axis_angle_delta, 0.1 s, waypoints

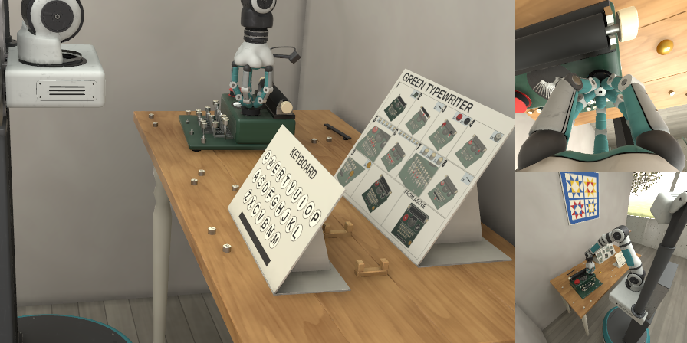R 538 70 121, 0 0 -100, -95 -31 0, 15, tips 0 -16 146, 14 -5 146, 8 12 146, -9 12 147, -15 -5 146. Base. Camera 29 -1715 580, 27 90 -33, 96 -27 7

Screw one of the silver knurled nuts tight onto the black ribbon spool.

position: -0.1 0.0 0.0; rotation: 0.00 0.00 1.00 17.7; gripper: 1.7; thumb: 0.0 -0.1 0.0; index: 0.1 0.0 0.0; middle: 0.0 0.1 0.0; ring: -0.1 0.1 0.0; little: -0.1 0.0 0.0
base: 0.0 0.0 0.0
